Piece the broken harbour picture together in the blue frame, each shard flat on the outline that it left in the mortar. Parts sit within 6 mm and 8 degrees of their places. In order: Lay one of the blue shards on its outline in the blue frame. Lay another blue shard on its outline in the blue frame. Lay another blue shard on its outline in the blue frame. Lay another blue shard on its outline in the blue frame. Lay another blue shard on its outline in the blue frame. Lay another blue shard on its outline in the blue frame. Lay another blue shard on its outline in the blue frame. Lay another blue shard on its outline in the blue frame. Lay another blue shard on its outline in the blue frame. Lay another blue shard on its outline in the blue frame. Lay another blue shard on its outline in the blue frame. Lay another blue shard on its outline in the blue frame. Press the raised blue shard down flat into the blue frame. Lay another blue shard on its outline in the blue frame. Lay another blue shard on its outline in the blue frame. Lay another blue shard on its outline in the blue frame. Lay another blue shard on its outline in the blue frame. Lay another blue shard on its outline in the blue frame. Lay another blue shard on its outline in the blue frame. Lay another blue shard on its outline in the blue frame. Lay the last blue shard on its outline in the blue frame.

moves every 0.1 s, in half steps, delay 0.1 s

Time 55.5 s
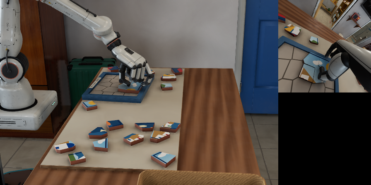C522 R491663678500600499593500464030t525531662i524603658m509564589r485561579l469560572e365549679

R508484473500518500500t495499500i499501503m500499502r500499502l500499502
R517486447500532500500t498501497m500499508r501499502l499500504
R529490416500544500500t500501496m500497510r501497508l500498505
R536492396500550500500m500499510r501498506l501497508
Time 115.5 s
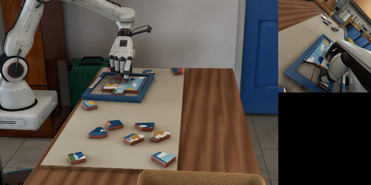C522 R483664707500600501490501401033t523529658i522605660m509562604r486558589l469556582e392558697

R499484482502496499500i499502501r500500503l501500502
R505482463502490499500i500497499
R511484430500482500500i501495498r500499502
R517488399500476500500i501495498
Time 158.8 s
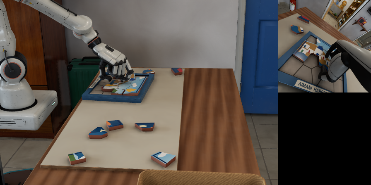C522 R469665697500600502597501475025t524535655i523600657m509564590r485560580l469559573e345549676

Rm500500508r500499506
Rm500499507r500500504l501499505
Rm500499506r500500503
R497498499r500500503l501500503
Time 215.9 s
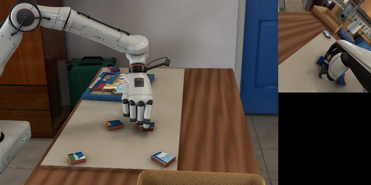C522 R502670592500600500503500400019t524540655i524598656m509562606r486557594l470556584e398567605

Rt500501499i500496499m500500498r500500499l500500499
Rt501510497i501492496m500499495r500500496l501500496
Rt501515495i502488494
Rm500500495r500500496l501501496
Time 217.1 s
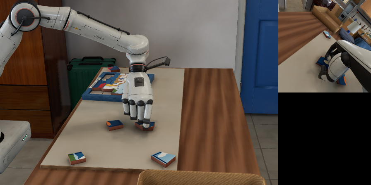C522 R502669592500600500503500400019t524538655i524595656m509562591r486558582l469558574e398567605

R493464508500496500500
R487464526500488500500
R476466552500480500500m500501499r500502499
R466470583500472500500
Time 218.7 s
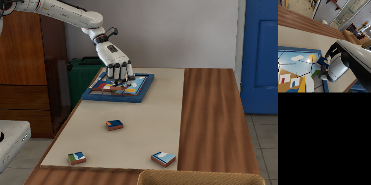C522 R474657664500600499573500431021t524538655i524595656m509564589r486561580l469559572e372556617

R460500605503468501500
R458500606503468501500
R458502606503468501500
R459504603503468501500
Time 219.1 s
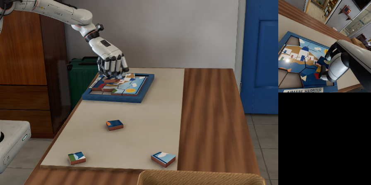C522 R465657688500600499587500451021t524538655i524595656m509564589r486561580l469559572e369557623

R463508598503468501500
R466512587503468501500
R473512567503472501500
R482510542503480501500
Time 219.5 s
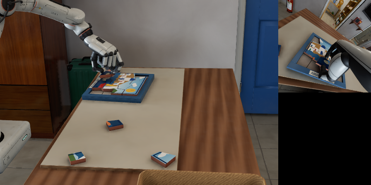C522 R457658708500600499596500473021t524538655i524595656m509564589r486561580l469559572e368559630

R491508521504490500500
R495504507
R498500501502500499500
hold
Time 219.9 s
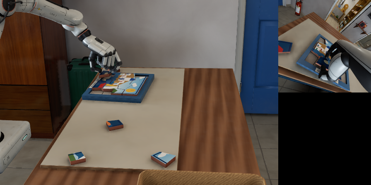C522 R455660713500600500598500479021t524538655i524595656m509564589r486561580l469559572e368560631

hold
hold
R498500497
hold
R498500497
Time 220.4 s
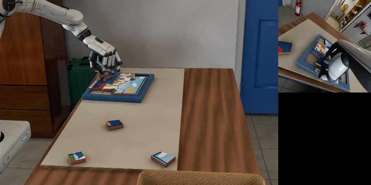C522 R455660713500600500598500479021t524538655i524595656m509564589r486561580l469559572e368560631

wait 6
R495502498
R493506499502498499500
R491508500
R491508500503500501500
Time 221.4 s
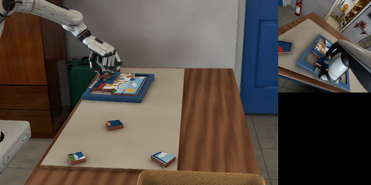C522 R455660713500600501598500480021t524538655i524595656m509564589r486561580l469559572e367560631

R493510499
R496510497
R499512498
R499510498
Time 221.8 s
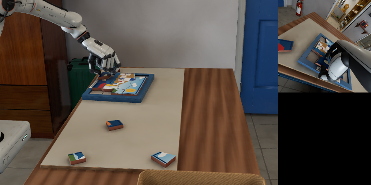C522 R454662713500600502598500480021t524538655i524595656m509564589r486561580l469559572e367560631

R498510497
R498508497
R499508498
R499506498
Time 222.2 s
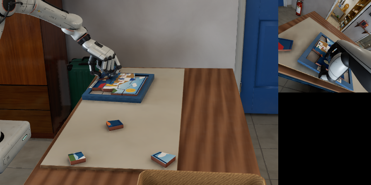C522 R454665713500600502598501480021t524538655i524595656m509564589r486561580l469559572e368560631

R499504498
hold
R496502497
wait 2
Rt500508497i501493497
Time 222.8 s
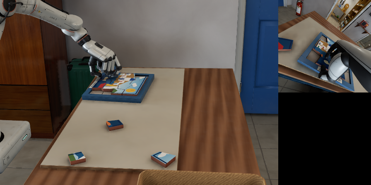C522 R454665713500600502598500480021t524538655i524595656m509564589r486561580l469559572e368560632

Rt500501500i500499500
Rt500499500i500501500
Rt500498500i500502500
Rt500497500i500503500
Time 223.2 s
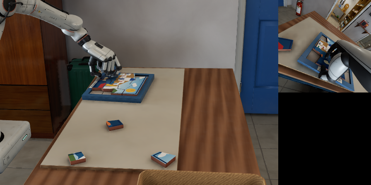C522 R454666713500600502598500480021t524537655i524595656m509564589r486561580l469559572e368560632

Rt499497500i499504500
Rt499495502i498507503m500499505r500499502l500499502
Ri498507503m500499508r500497508l501497508
Ri499507503m500499508r500498505l500499506
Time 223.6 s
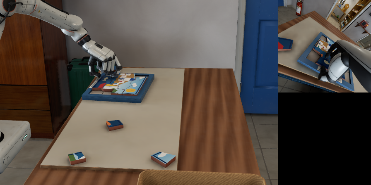C522 R454665713500600502598500480027t523533656i523599656m509563592r486560581l469558573e368560632

Rt500499500m500500508r500496506l501499503
Ri499505503m500499507r500497505l501498504
R499504498500500500500i499505503m500499506l501498504
Rm500499504r500500503l501499504
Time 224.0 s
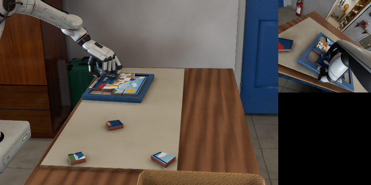C522 R454665713500600502598500480030t523531656i523602658m509562603r486556590l469555580e368560632

R498502497r500501502
R498498497r500501502l501500502
R498490497r500501502
R497484490500506500500
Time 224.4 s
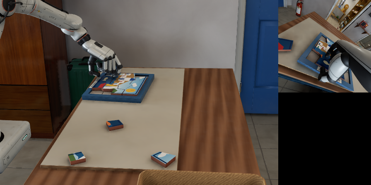C522 R454664713500600502598500480031t523531656i522605660m509562605r486557593l470555584e368560631

R495480471500518500500i500498499
R493482442500530500500i501496498
R492486408500540500500
R491490388500546500500
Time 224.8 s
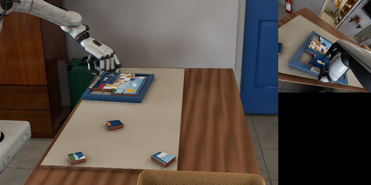C522 R454660704501600502593500464030t523531656i523603659m509562605r486557593l470555584e367559629

R490494380498548501500
R490496380497548502500
R490500380497548502500
R490500380498548501500
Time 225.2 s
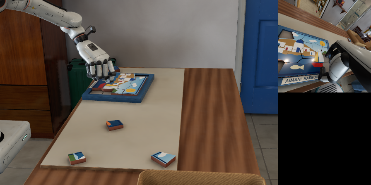C522 R453659678501600502575501434030t523531656i523603658m509562605r486557593l470555584e364554619

R489500378498548501500
R489500378497548502500
R492502379497550502500
R490502380496550500500
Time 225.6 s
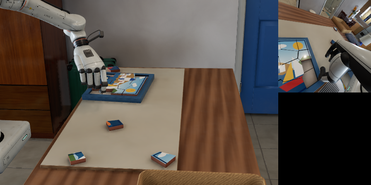C522 R452659652501600503546502411030t523531656i523603658m509562605r486557594l470555584e361552611

R490502380496548500500
R489502378497548502500
R490500380497548502500
R490500380497548502500
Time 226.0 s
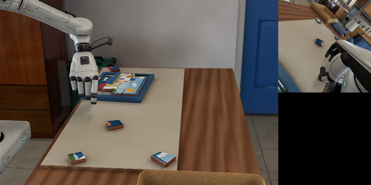C522 R450659623501600502507502400030t523531656i523603658m509562605r486557594l470555584e360550603

R492500379497550502500
R490500380497548502500
R489502378497548499500
R489502378497550499500
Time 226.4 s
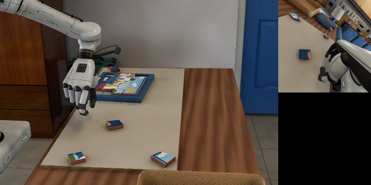C522 R449659600501600501475502403030t523531656i523603658m509562605r486557594l470555584e361550600

R491502377497550502500
R492502379497548502500
R490500380496548500500
R491504377498550501500
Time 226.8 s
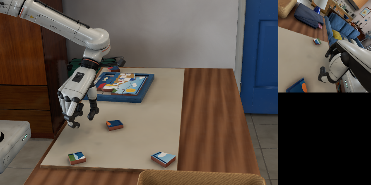C522 R448659574501600501442501419030t523531656i523603658m509562605r486557594l470555584e365551596

R492508379498548501500
R491516386497546502500
R490524396496548500500
R493528417497544499500
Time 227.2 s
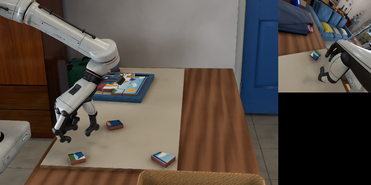C522 R447661549500600501417501445030t523531656i523603658m509562605r486557594l470555584e374553589

R493524442497532499500
R496516468498516501500
hold
hold
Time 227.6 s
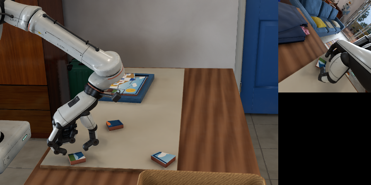C522 R446665538500600501407500463030t523531656i523603658m509562605r486557594l470555584e381557582

R497500499499500498500
hold
hold
hold
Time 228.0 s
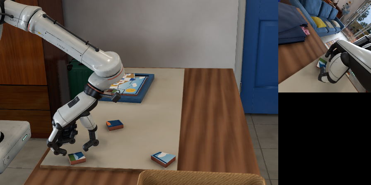C522 R446665538500600500407500463030t523531656i523603658m509562605r486557594l470555584e382557582

R497502502
R497502504
hold
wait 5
R497508502
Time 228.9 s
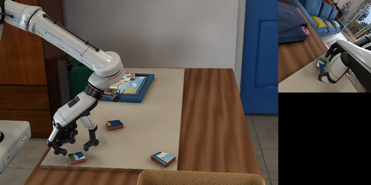C522 R447665538500600500407500463030t523531656i523603658m509562605r486557594l470555584e381557582

R497514502
R497518502
R497518499
R497516499
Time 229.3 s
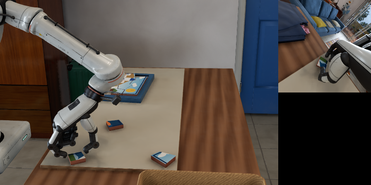C522 R446668539500600500407500463030t523531656i523603658m509562605r486557594l470555584e382558582

R496512500
hold
hold
R498500501
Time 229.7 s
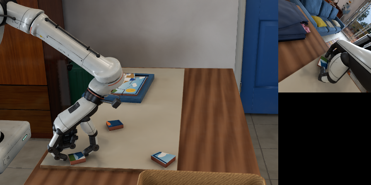C522 R446670539500600500407500463030t523531656i523603658m509562605r486557594l470555584e383558582

hold
Rt500502498i500497498
Rt501504498i501495498
Rt501504499
Rt501503500i501495500
Rt500502500i500495500
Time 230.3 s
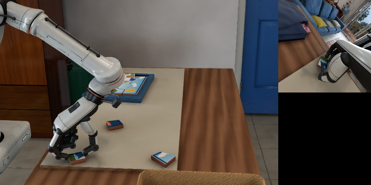C522 R446670539500600500407500463024t524534655i524598656m509562605r486557594l470555584e383558582

Rt500505500i500495500
Rt500501500i500499500
Rt501506498i501495498m500500498r500500498l500501499
Rt501511496i502490496m500499495r500500496l500501497
Rt501514495i502487494r500500496l501501496
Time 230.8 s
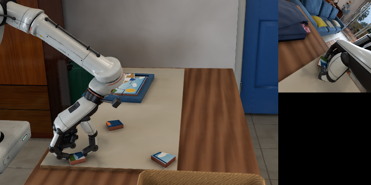C522 R446670539500600500407500463022t524535655i524595657m509562604r486557592l470556583e383558582

Rm500500495r500500496l501501496
Rt501515495i502486494m500500495r500500496l501501496
Rr500500496
Rm500500496r500501496l500501497
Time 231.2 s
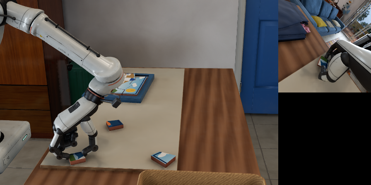C522 R446670539500600500407500463021t524536655i524595657m509561597r486557587l470557578e383558582

Rm500500496r499501496l500501497
Rm500500496r499501496l500501497
R497498499498500501500m500501496r499501497l500501497
R497492499
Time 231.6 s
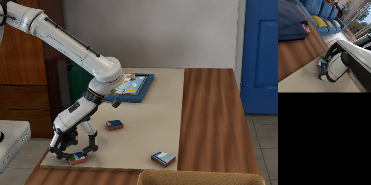C522 R446670539500600500407500463021t524536655i524595657m509561592r486558582l469558574e383558582

R498480501m500502498r500502498l500501498
R497470504500498500500
R499464519500486500500
R503464537500470500500m500501499r499502499
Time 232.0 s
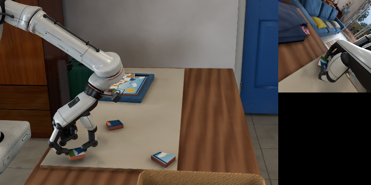C522 R446665539500600500408500461022t524536655i524595657m509563590r486560580l469559572e381557583

R507468570500458500500
R509474594500448500500
R510482604500444500500
R510488604500446500500
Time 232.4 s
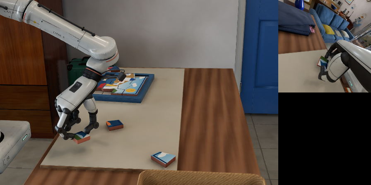C522 R448658556500600500426500432023t524536655i524595657m509564589r485561579l469560572e372553590

R510496604501446502500
R510500604503444501500
R512502603502444499500
R512500603502446499500
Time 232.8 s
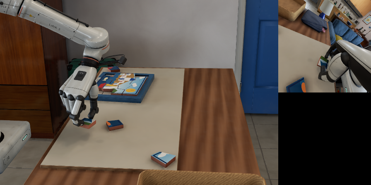C522 R451657579499600499461499408023t524536655i524595657m509564589r485561579l469560572e363551596

R510500604503446501500
R510502604504444500500
R510502604504444500500
R511500602503444498500
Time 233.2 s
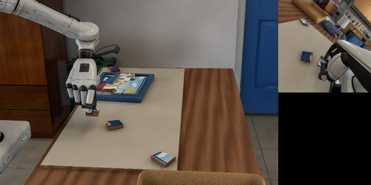C522 R453657602499600499502499400023t524536655i524595657m509564589r485561579l469560572e358550599

R511500602503444498500
R511502602503446501500
R512502603503444501500
R512500603504444500500
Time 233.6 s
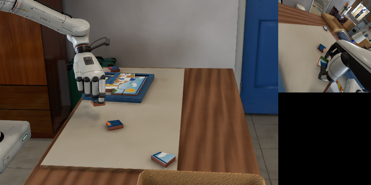C522 R455657625499600498543498410023t524536655i524595657m509564589r485561579l469560572e356549601

R512500603504444500500
R512502603504444500500
R511504602504444500500
R511506602504444500500
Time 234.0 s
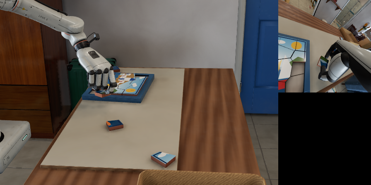C522 R458658648499600498577499436023t524536655i524595657m509564589r485561579l469560572e356550603

R512510592504444500500
R510512577504446500500
R506512552504460500500
R504510532505476497500
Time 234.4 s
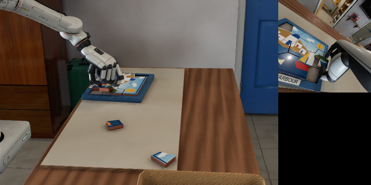C522 R460660667499600498596500472023t524536655i524595657m509564589r485561579l469560572e357550606

R501506513505488497500
hold
hold
R501500497
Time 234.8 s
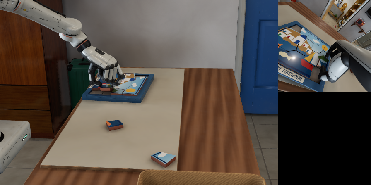C522 R460661670500600499598500480023t524536655i524595657m509564589r485561579l469560572e357550606

hold
hold
R498500497
hold
hold
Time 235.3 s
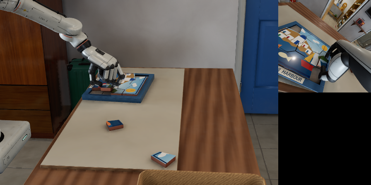C522 R460661670500600500598500480023t524536655i524595657m509564589r485561579l469560572e357550606

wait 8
R495502496503500501500
R492504493505500502500
R492506493508502502500
R495510496
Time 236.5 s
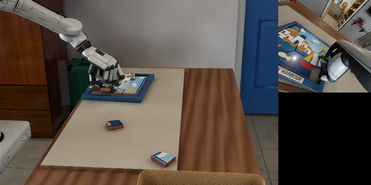C522 R460661669499600502598501480023t524536655i524595657m509564589r485561579l469560572e357550605

R497512499
R498510501
R500510500
R500508500
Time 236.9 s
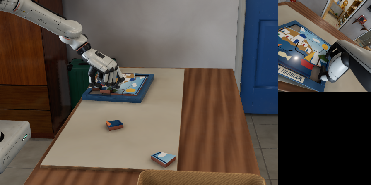C522 R460663669499600504598502479023t524536655i524595657m509564589r485561579l469559572e357550605

R499508498
hold
R497504499
R497502499
